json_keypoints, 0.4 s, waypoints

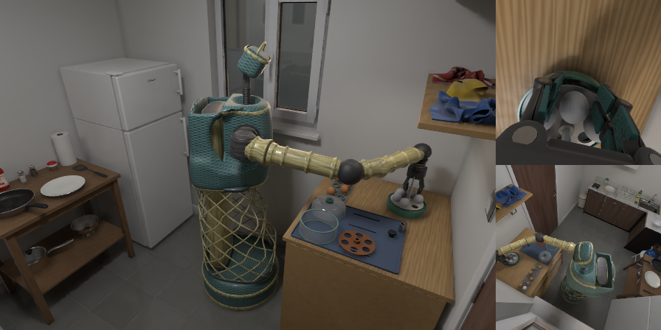R 974 -74 80, 4 -3 -100, 84 -53 5, 54. Base. Camera 320 -1563 956, -15 87 -47, 99 17 0
{"arm": {"points": [968.5, -70.6, 199.9, 942.3, -53.8, 78.2, 1004.8, -93.4, 81.9]}, "base": [0.0, 0.0, 0.000]}

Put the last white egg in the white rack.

{"arm": {"points": [967.8, -69.9, 210.3, 941.8, -53.1, 88.6, 1004.2, -92.7, 92.3]}, "base": [-0.1, 0.0, 0.000]}
